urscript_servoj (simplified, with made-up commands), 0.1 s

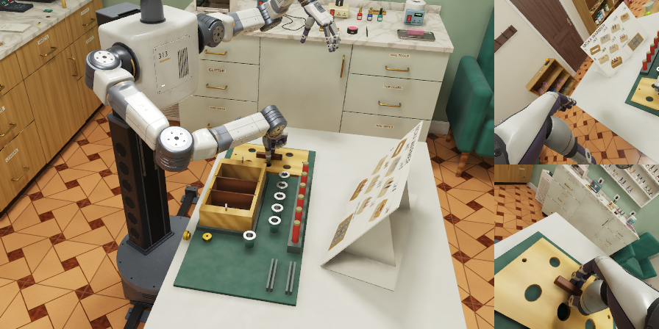R joints 69 9 -85 85 97 -64 -50, 429 129 895, 0 0 -100, -47 88 0, 15, tips 15 31 125, 24 61 126, 6 63 125, -10 40 67, -21 39 60. L joints -2 82 43 122 87 -96 26, 403 425 1193, 0 0 -100, -100 0 0, 96, tips 15 12 123, 21 -106 124, 4 -106 125, -13 -107 122, -28 -104 102. Torso joints 717. Base. Camera 1189 -981 1810, -50 64 -58, 78 62 2
right: servoj([1.2053, 0.1606, -1.4769, 1.4758, 1.6859, -1.1160, -0.8714])
right: rq_move(214)
right: set_thumb([0.015, 0.031, 0.125])
right: set_index([0.024, 0.061, 0.126])
right: set_middle([0.006, 0.063, 0.125])
right: set_ring([-0.010, 0.040, 0.067])
right: set_little([-0.021, 0.039, 0.060])
left: servoj([-0.0431, 1.4372, 0.7523, 2.1241, 1.5139, -1.6748, 0.4616])
left: rq_move(0)
left: set_thumb([0.015, 0.012, 0.123])
left: set_index([0.021, -0.106, 0.124])
left: set_middle([0.004, -0.106, 0.125])
left: set_ring([-0.013, -0.107, 0.122])
left: set_little([-0.028, -0.104, 0.102])
set_torso([0.717])
set_base([0.000, 0.000, 0.0000])

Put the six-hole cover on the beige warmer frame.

right: rq_move(255)
right: set_thumb([0.015, 0.036, 0.125])
right: set_index([0.024, 0.054, 0.126])
right: set_middle([0.006, 0.057, 0.125])
right: set_little([-0.022, 0.039, 0.059])
